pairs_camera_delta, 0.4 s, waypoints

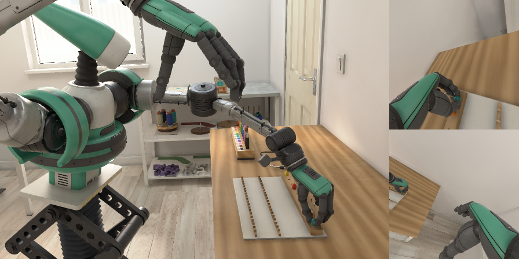R 3 -57 511, 5 96 28, 97 1 -24, 96, tips 15 -12 123, 21 106 124, 4 106 125, -13 107 122, -28 104 102. L 308 231 884, 9 96 25, -68 -13 72, 7, tips 15 -34 125, 24 -57 125, 6 -55 126, -10 -40 66, -21 -39 60. Base. Camera 522, -5 -96 -28

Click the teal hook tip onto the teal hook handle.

R: position x=+0 y=+0 z=+0 rotation rx=+0.0 ry=+0.1 rz=+0.1 | L: position x=+0 y=+0 z=-1 rotation rx=+0.1 ry=-0.2 rz=-0.3 grip=-7 thumb thumb_x=+1 thumb_y=-12 thumb_z=-4 index index_x=-1 index_y=+6 index_z=-2 middle middle_x=+0 middle_y=+5 middle_z=-3 ring ring_x=+0 ring_y=+0 ring_z=-3 little little_x=+0 little_y=+0 little_z=-3 | base forward=+0 left=-1 turn_left=+0.0
